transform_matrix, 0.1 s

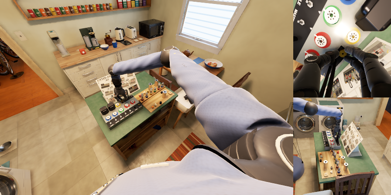R 837 39 929, 0 1 -100, 54 84 0, 13, tips 0 -20 176, 15 16 178, -15 17 179. Base. Head -17 49. Camera 150 -10 1719, 62 -20 -76, -29 -96 1
matrix: -0.843 0.539 -0.001 0.837 0.539 0.843 0.006 0.039 0.004 0.004 -1.000 0.929; gripper: 0.013; thumb: 0.000 -0.020 0.176; index: 0.015 0.016 0.178; middle: -0.015 0.017 0.179
base: 0.000 0.000 0.000
head: -0.294 0.847

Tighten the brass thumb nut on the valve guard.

matrix: -0.536 0.844 0.001 0.836 0.844 0.536 0.005 0.039 0.004 0.004 -1.000 0.928; gripper: 0.000; thumb: 0.000 -0.008 0.171; index: 0.015 0.008 0.174; middle: -0.015 0.004 0.174
